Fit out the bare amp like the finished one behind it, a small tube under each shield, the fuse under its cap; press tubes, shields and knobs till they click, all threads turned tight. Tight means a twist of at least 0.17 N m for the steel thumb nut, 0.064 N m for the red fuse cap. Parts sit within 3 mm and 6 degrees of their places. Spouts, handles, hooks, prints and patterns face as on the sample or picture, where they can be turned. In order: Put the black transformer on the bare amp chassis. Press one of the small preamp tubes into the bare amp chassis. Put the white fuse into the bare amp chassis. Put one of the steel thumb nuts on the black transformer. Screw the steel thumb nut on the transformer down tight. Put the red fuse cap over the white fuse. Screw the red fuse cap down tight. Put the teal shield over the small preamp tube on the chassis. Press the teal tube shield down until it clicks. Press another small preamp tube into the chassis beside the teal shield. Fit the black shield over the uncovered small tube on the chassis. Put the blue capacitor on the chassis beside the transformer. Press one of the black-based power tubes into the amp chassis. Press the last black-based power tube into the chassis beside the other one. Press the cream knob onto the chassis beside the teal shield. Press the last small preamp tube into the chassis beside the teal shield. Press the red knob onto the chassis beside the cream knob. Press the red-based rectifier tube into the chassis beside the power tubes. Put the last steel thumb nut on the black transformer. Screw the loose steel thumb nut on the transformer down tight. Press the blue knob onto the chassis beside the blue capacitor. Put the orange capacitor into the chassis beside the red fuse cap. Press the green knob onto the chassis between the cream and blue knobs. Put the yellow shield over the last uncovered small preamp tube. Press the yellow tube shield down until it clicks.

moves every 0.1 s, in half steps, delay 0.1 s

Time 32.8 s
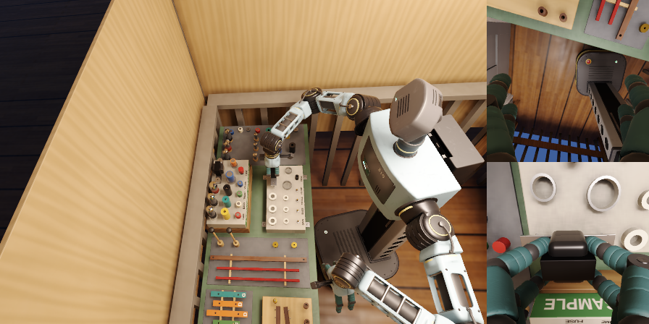C559 R495809422500600500496500400031t518477629i519524630m481524631r481477631e544764480 L541764290500600500480500598112t519566631i519434631m481434631r481566631e605724251

hold
R504496501
hold
R502498501
R502500501
R502504501
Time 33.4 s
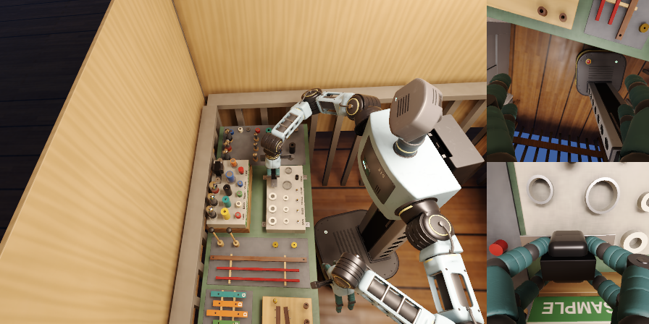C559 R495810422500600500496500400031t518477629i519524630m481524631r481477631e544764480 L541764290500600500480500598112t519566631i519434631m481434631r481566631e605724251

R504506501
R504508501
R502510501
R502510501
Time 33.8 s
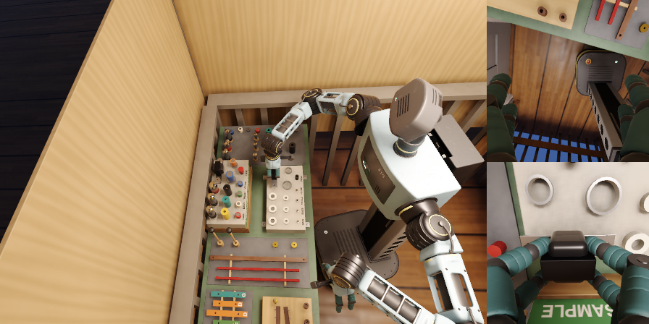C559 R496812422500600500496500400031t518477629i519524630m481524631r481477631e545765480 L541764290500600500480500598112t519566631i519434631m481434631r481566631e605724251

R502510501
R502510499
R502510499
R502510499501502502500
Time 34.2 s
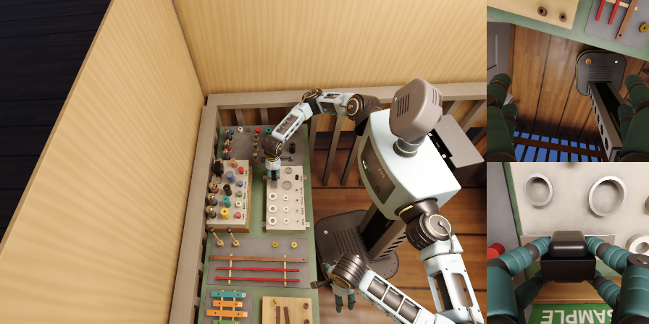C559 R495814422500600500496500400031t518477629i519524630m481524631r481477631e545765480 L541764290500600500480500598112t519566631i519434631m481434631r481566631e605724251

R502508501
R502506501
R502504501500500500500
hold
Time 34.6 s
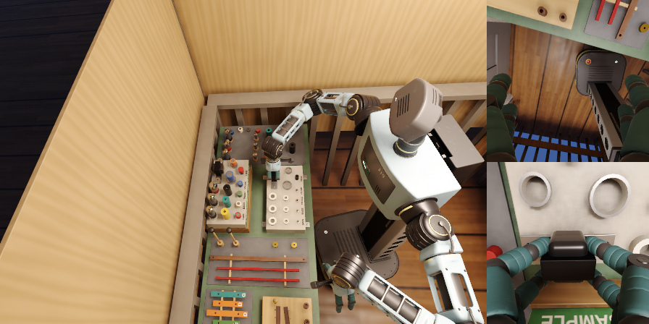C559 R495816422500600500495500400031t518477629i519524630m481524631r481477631e546766480 L541764290500600500480500598112t519566631i519434631m481434631r481566631e605724251

R502500499
R502496499
hold
hold
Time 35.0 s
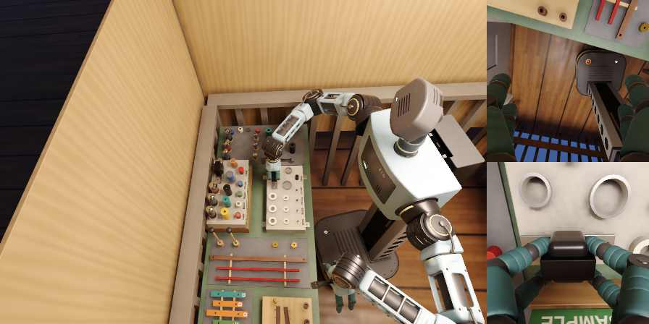C559 R496816422500600500495500400031t518477629i519524630m481524631r481477631e545766480 L541764290500600500480500598112t519566631i519434631m481434631r481566631e605724251

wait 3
R502500499t500517494i500472488m500470487r500530487
Rt500501500i500501500m500499500r500499500
Rt500498500i500502500m500502500r500498500
Rt500496500i500504500m500504500r500496500
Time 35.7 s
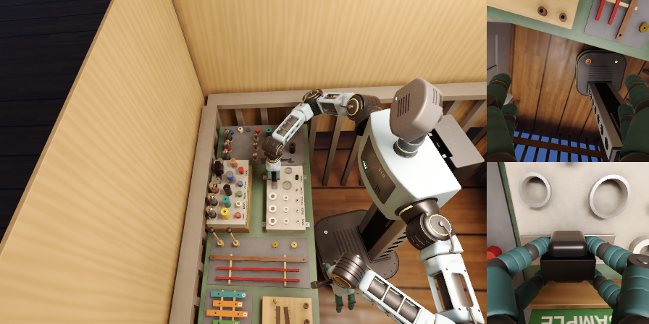C559 R496816422500600500495500400032t519476630i519524630m481524631r481476631e545766480 L541764290500600500480500598112t519566631i519434631m481434631r481566631e605724251

Rt500489500i500510500m500511500r500488500
Rt500487501i500512501m500513500r500487500
Rt500488501i500512500m500513499r500487499
Rt500497501i500505500m500505500r500496500
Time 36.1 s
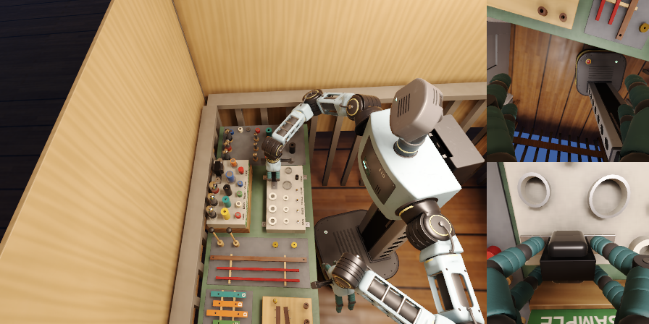C559 R496816422500600500495500400054t519464630i519535631m481535631r481465631e545766480 L541764290500600500480500598112t519566631i519434631m481434631r481566631e605724251

R502498501i500501500m500500499
Rm500498500r500502500
R502488501m500498500
R502468501i500499500
R498442507t500512500i500488500m500488500r500512500
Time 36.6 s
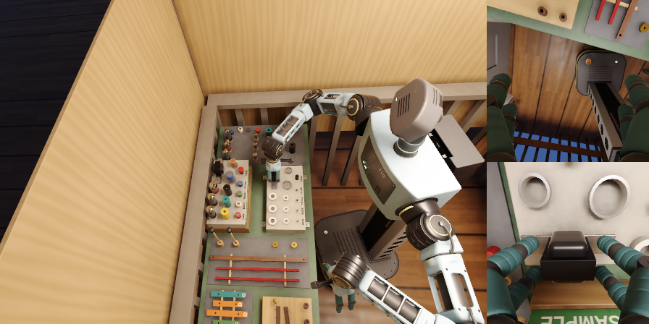C559 R496815422500600500495500400058t519463631i519537631m481537631r481463631e545765480 L541764290500600500480500598112t519566631i519434631m481434631r481566631e605724251

R488416516
R474418531500486500500t500511500i500488500m500488500r500512500
R458444548500462500500t500509498i500486497m500486497r500514497
R446480562502440499500t500502500i500497500m500497500r500504500
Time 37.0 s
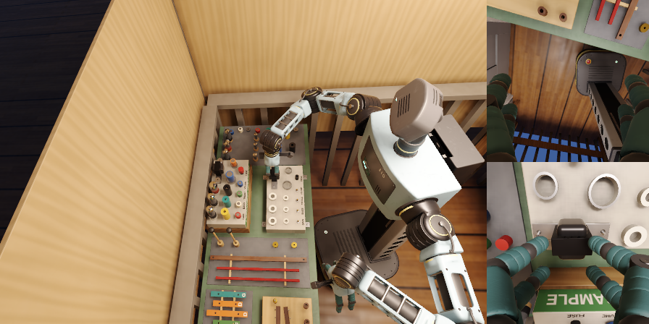C559 R493803425500600500499500400035t519475631i519526631m481526631r481474631e543761482 L541764290500600500480500598112t519566631i519434631m481434631r481566631e605724251

R440510571502426499500t500511497i500485496m500485496r500515496
R437530576500422500500t500498501i500503501m500503501r500497501
R435542581500422500500
R431548584501422502500
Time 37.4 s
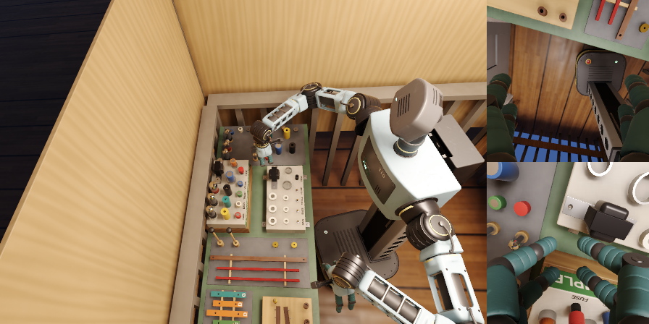C559 R484804434501600500533500406018t519482630i519516629m481516629r481484629e542757483 L541764290500600500480500598112t519566631i519434631m481434631r481566631e605724251

R429550584501424502500m500504501
R440550571501434502500
R459548550501454502500
R478538530
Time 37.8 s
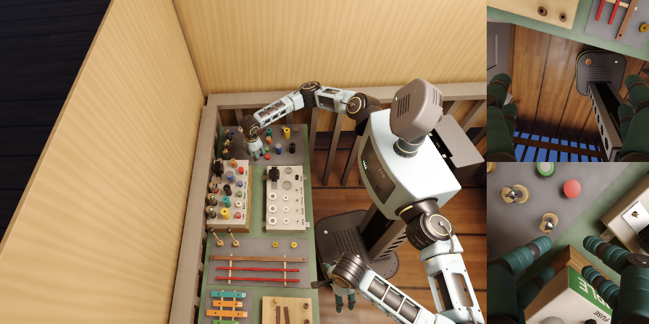C559 R472813449501600500572499430031t519476631i519523631m481523631r481477631e540756482 L541764290500600500480500598112t519566631i519434631m481434631r481566631e605724251

R492524515501490504500
hold
hold
R502500499
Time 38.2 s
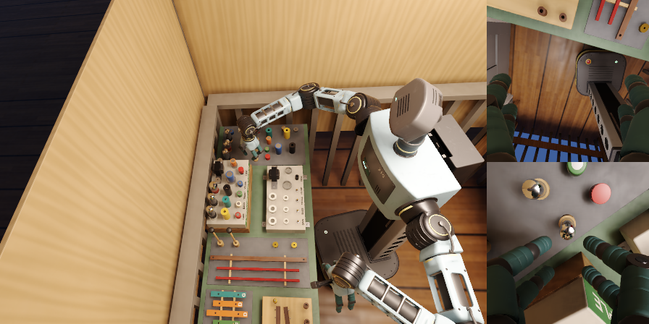C559 R470817451500600500577500436031t519476631i519523631m481523631r481477631e540757482 L541764290500600500480500598112t519566631i519434631m481434631r481566631e605724251

hold
R502500499
R502510499
R502522499
R502532499
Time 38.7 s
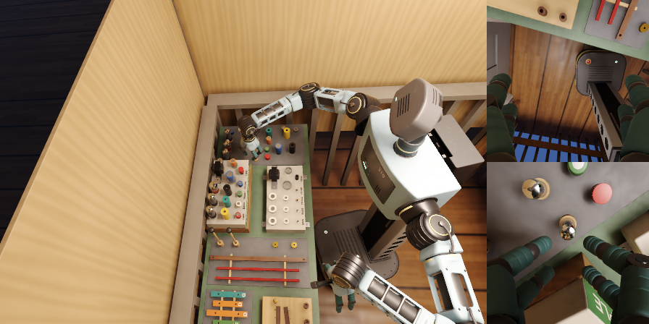C559 R470818451500600500577500436031t519476631i519523631m481523631r481477631e540757482 L541764290500600500480500598112t519566631i519434631m481434631r481566631e605724251

R502538499
R502540499
R502536501t500505500i500496500m500496500r500504500
R502526501
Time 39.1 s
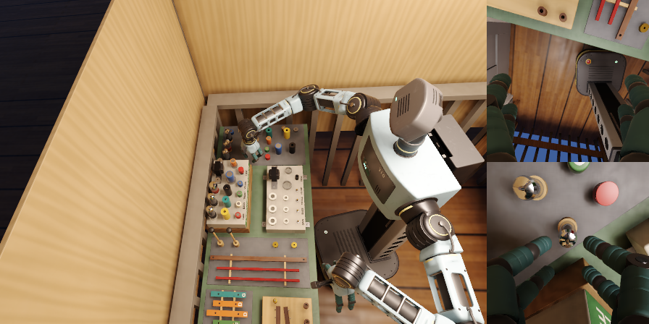C559 R470824451500600500577500436031t519476631i519523631m481523631r481477631e540759480 L541764290500600500480500598112t519566631i519434631m481434631r481566631e605724251

R502514499t500505500i500496500m500496500r500504500
R502508499t500505500i500496500m500496500r500504500
Rt500505500i500496500m500496500r500504500
Ri500496500m500496500r500504500
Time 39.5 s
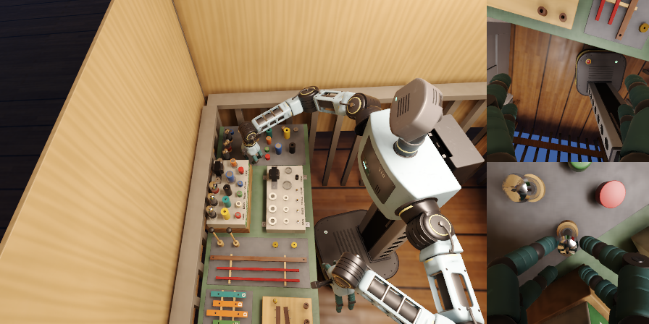C559 R470827451500600500577500436021t519482631i519519631m481519631r481481631e540760480 L541764290500600500480500598112t519566631i519434631m481434631r481566631e605724251

R502498501t500502499i500497499m500498499r500502499
R502496501t500506497i500491497m500493497r500507497
R502492501t500510496i500486494m500487495r500513495
R502478499t500510496i500484494m500487495r500513495
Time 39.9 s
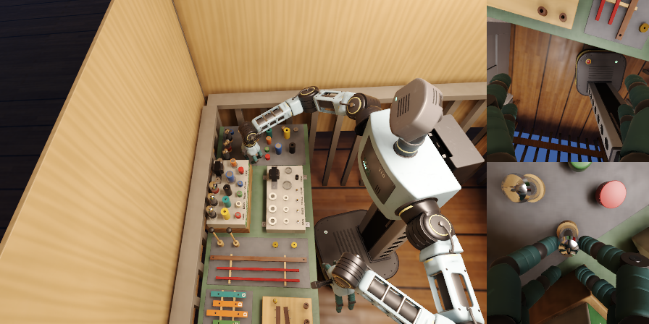C559 R470827451500600500577500436016t519485631i519517631m481513629r481487629e540760480 L541764290500600500480500598112t519566631i519434631m481434631r481566631e605724251

R502456499t500510496
R501424498i500484494
R506396492500498500500
R517384472500492500500
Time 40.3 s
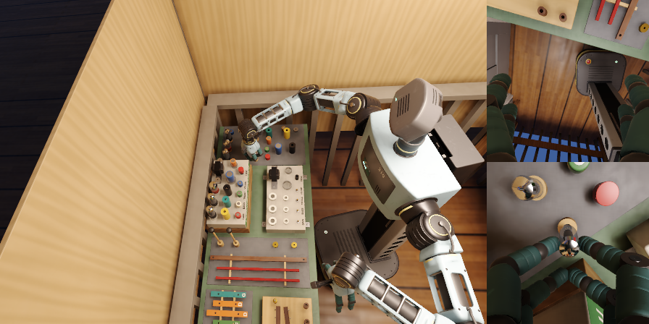C559 R470819451500600500577500436015t519485630i519517630m481506627r481494627e540757482 L541764290500600500480500598112t519566631i519434631m481434631r481566631e605724251

R531388443499484498500
R548416410499472498500
R561448383501460498500
R573474361499450498500
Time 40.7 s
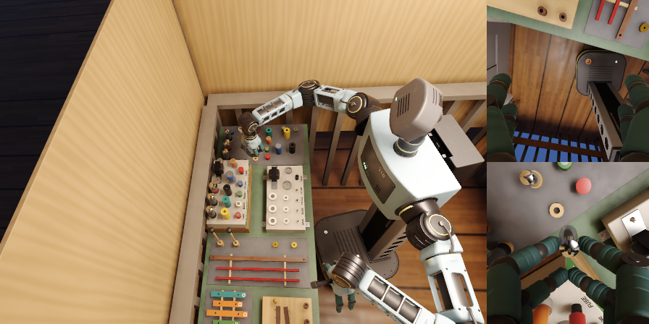C559 R475802441499600500583501444015t519485630i519517630m481506627r481494627e538754482 L541764290500600500480500598112t519566631i519434631m481434631r481566631e605724251

R579486348499444498500
R583492341499440498500
R586492336500440500500e455524428
R586494336498440499500e447506422
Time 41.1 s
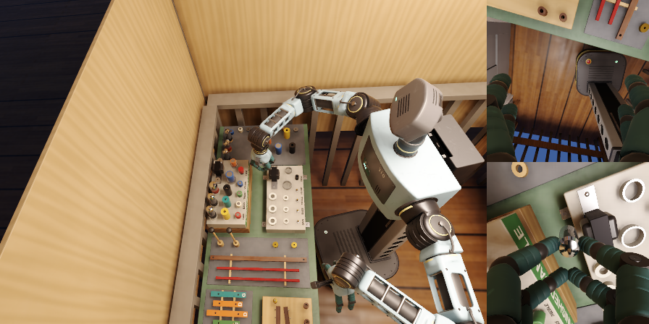C559 R487800417500600501596500472015t519485630i519517630m481506627r481494627e533759473 L541764290500600500480500598112t519566631i519434631m481434631r481566631e605724251

R586494336498440499500e442496413
R584496343498442499500e440488405
R580504350498444501500e450496398
R565530378498456501500
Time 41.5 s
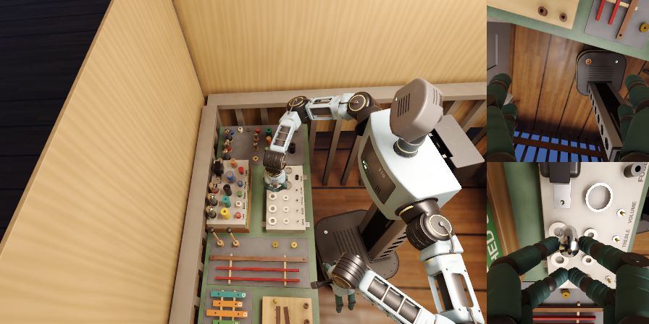C559 R500799390500600501600500504015t519485630i519517630m481506627r481494627e524758459 L541764290500600500480500598112t519566631i519434631m481434631r481566631e605724251

R550558410499470498500
R532572448499484498500
R518568476
R508546493
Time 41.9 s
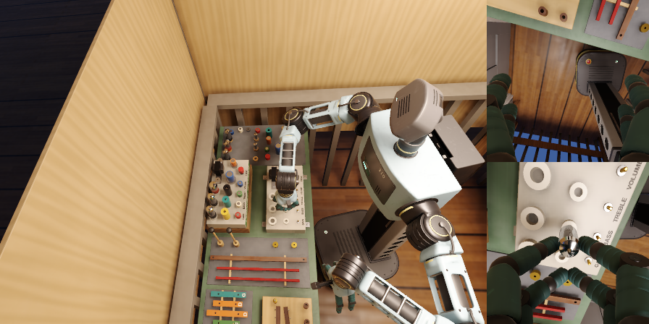C559 R507808376500600501598499521015t519485630i519517630m481506627r481494627e523762449 L541764290500600500480500598112t519566631i519434631m481434631r481566631e605723251

hold
hold
hold
hold
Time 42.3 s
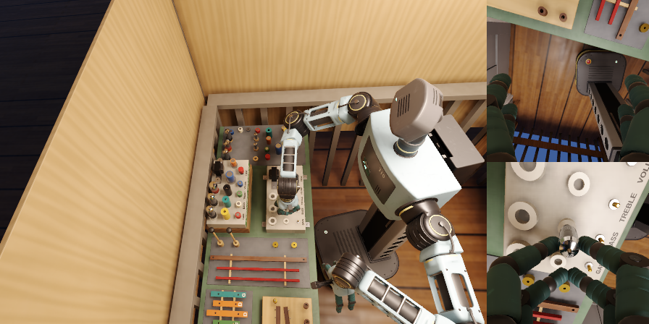C559 R508812375500600501598499522015t519485630i519517630m481506627r481494627e523763449 L541764290500600500480500598112t519566631i519434631m481434631r481566631e605723251

hold
hold
hold
R501500504
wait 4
R499502502
R499506502
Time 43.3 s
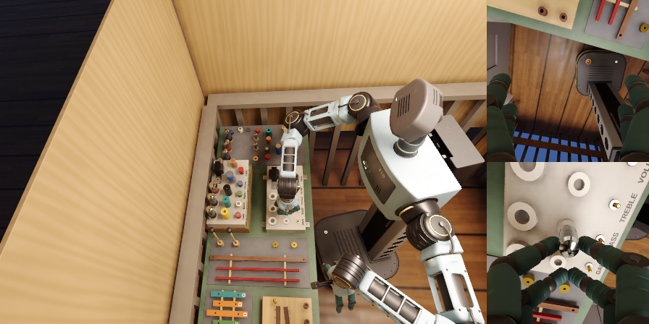C559 R508813375500600501598499522015t519485630i519517630m481506627r481494627e523763450 L541764290500600500480500598112t519566631i519434631m481434631r481566631e605723251

R499510502t500509497i500483493
R501512502
R501514502
R501512502
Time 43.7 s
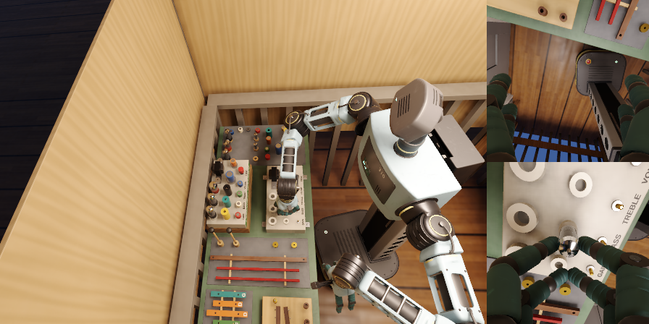C559 R507815375501600501598499522015t519485630i519517630m481506627r481494627e524763450 L541764290500600500480500598112t519566631i519434631m481434631r481566631e605723251

R501508502
hold
R503502503
hold
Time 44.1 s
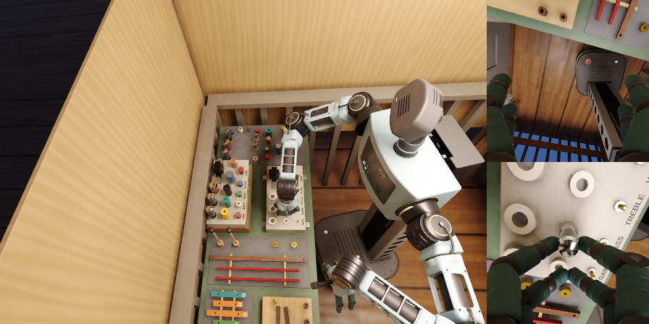C559 R507816375500600501598499522015t519485630i519517630m481506627r481494627e524763450 L541764290500600500480500598112t519566631i519434631m481434631r481566631e605723251

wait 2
R501500502t500518492i500471485m500484491r500516491
R501502502t500529484i500458470m500470478r500530478
R501510502t500533479i500454462m500466471r500534471
R502516501i500454461m500466470r500534470
R503522503t500533479
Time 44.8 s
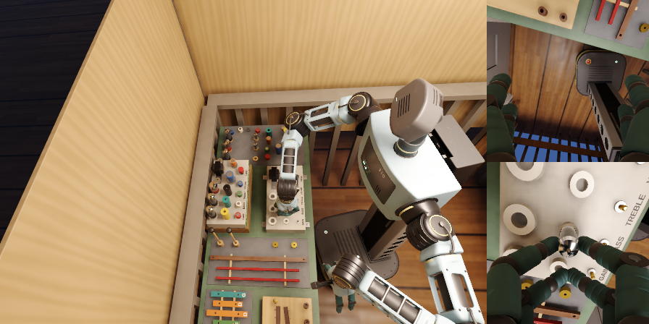C559 R507816375500600501598500522013t519486630i519516630m481505626r481495626e524764449 L541764290500600500480500598112t519566631i519434631m481434631r481566631e605723251

R501528504
R501528504t500532480
Rt500533478i500454463
hold
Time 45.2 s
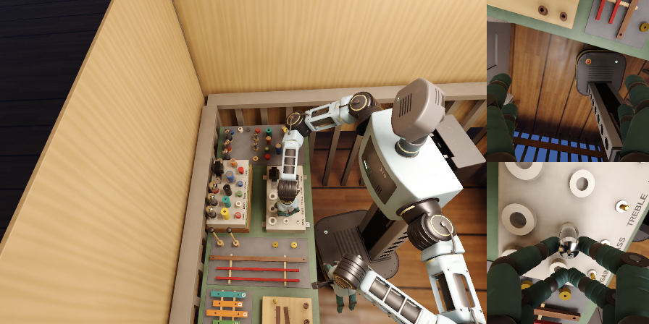C559 R507817375500600501598500522013t519487629i519516629m481505626r481495626e524764449 L542764290500600500480500598112t519566631i519434631m481434631r481566631e605723251

hold
R501510504
R501498504t500526486i500462475m500473479r500527479
R501494504t500509496i500485494m500490494r500510494
